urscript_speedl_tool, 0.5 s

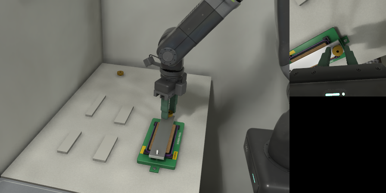R 90 513 805, 0 100 0, 58 -1 81, 35. Camera 566, 1 50 87, 100 -3 0

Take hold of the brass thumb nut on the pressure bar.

speedl(in_tool([0.001, 0.000, 0.001, 0.01, 0.01, 1.11]), a=5)
rq_move(231)
